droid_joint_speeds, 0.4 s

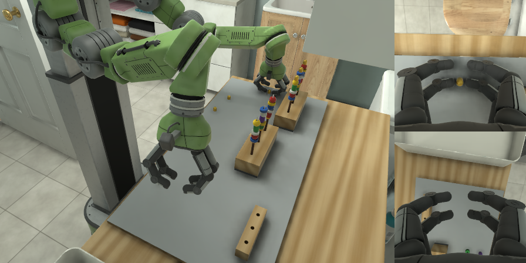R joints 14 -12 85 42 112 134 -80, 513 -386 209, 6 -33 -94, -98 -18 0, 24, tips 18 -21 130, 18 20 131, -18 20 130, -18 -20 130. L joints 10 -7 48 55 126 113 -49, 499 347 16, 0 29 -96, 100 0 0, 19, tips 18 17 130, 18 -17 131, -18 -17 131, -18 17 131. Torso joints 795. Base. Camera 713 -689 649, -36 68 -64, 88 47 0

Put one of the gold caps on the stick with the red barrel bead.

[0.00, 0.00, 0.00, 0.00, 0.00, 0.00, 0.00, 0.81, 0.000, 0.000, 0.000, 0.000, 0.000, 0.000, 0.000, 0.000, 0.000, 0.000, 0.000, 0.000, 0.00, 0.00, 0.00, 0.00, 0.00, 0.00, 0.00, 0.97, 0.000, -0.015, -0.008, 0.000, 0.024, -0.012, 0.000, 0.024, -0.013, 0.000, -0.024, -0.012, 0.000, 0.000, 0.000, 0.000]
